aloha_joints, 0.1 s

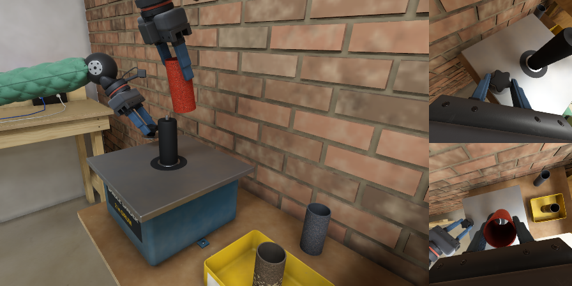R joints 120 15 -99 97 96 -84 87, 752 132 404, 37 -4 -93, -11 -99 0, 52. L joints 71 65 -62 110 95 -65 -14, 783 313 227, 35 -51 -78, -83 -56 0, 43. Torso joints 510. Base. Camera 383 -299 460, 70 61 -36, 67 -74 3
[1.240, 1.140, -1.086, 1.927, 1.655, -1.133, -0.245, 0.39, 2.095, 0.261, -1.731, 1.694, 1.682, -1.471, 1.523, 0.47, 0.510, 0.000, 0.000, 0.000]

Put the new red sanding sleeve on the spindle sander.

[1.241, 1.139, -1.086, 1.927, 1.654, -1.133, -0.244, 0.31, 2.107, 0.197, -1.724, 1.676, 1.680, -1.470, 1.569, 0.45, 0.511, 0.000, 0.000, 0.000]
